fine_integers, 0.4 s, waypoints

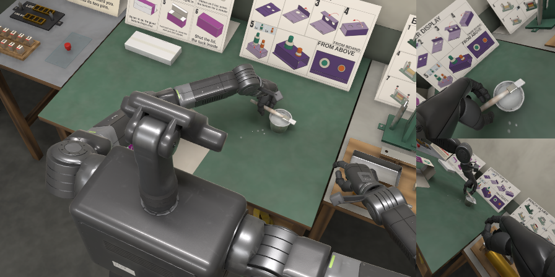R 389 -319 937, 16 15 -98, 89 40 21, 0, tips 32 78 95, 29 110 121, 5 40 64, -10 38 59, -22 37 54. L 629 -21 857, -4 -9 -99, -98 22 2, 27, tips 15 -26 124, 23 -68 126, 6 -68 125, -10 -40 66, -21 -39 59. Base. Camera -314 -233 1976, 54 24 -81, 42 -91 1
38890,-31948,93740,16633,25849,3338,0,3226,7798,9464,2856,10952,12139,539,4042,6417,-988,3751,5871,-2227,3710,5415,62865,-2125,85675,19115,-23759,653,2719,1471,-2567,12413,2341,-6792,12559,605,-6780,12519,-992,-4025,6599,-2094,-3878,5915,0,0,0

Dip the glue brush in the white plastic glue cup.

38902,-31944,93739,16628,25841,3338,0,3271,7806,9535,2863,10969,12133,539,4044,6410,-979,3790,5914,-2215,3712,5405,62510,-2551,86332,21123,-23742,-548,2032,1496,-3064,12396,2337,-6302,12531,603,-6465,12491,-992,-4028,6435,-2102,-4003,5869,-8,24,2
